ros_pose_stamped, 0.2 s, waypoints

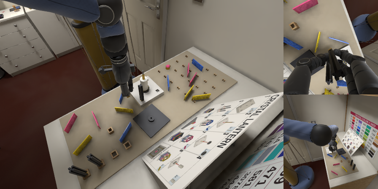R 632 -420 996, -4 5 -100, -64 77 7, 0, tips 0 -13 176, 15 16 179, -15 2 174. Base. Camera 952 -676 1472, -41 45 -79, 80 60 -7
pose: {position: {x: 0.6322, y: -0.4200, z: 0.9963}, orientation: {x: 0.339, y: -0.940, z: -0.031, w: 0.011}}
gripper: {position: 0.0000}
thumb: {thumb_x: 0.0000, thumb_y: -0.0126, thumb_z: 0.1759}
index: {index_x: 0.0152, index_y: 0.0162, index_z: 0.1792}
middle: {middle_x: -0.0152, middle_y: 0.0016, middle_z: 0.1741}
base: {forward: 0.0000, left: 0.0000, turn_left: 0.000}

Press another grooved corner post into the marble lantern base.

pose: {position: {x: 0.6078, y: -0.3742, z: 0.9945}, orientation: {x: 0.339, y: -0.940, z: -0.038, w: 0.011}}
thumb: {thumb_x: 0.0000, thumb_y: -0.0012, thumb_z: 0.1709}
index: {index_x: 0.0152, index_y: -0.0013, index_z: 0.1717}
middle: {middle_x: -0.0152, middle_y: 0.0004, middle_z: 0.1731}
base: {forward: -0.0001, left: 0.0001, turn_left: 0.000}
